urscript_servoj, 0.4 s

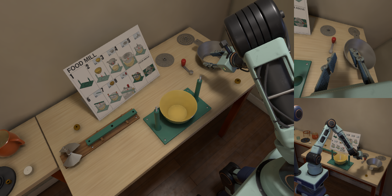R joints -1 45 -48 124 131 49 15, 538 -307 142, 73 -21 -65, 14 -89 44, 50. Torso joints 375. Base. Camera 164 343 850, 48 -31 -82, -64 -76 -8
servoj([-0.0180, 0.7770, -0.8316, 2.1663, 2.2884, 0.8587, 0.2650])
rq_move(163)
set_torso([0.375])
set_base([0.000, 0.000, 0.0000])

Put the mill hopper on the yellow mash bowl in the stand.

servoj([-0.0716, 0.8630, -0.8041, 2.1124, 2.4785, 0.7692, 0.2662])
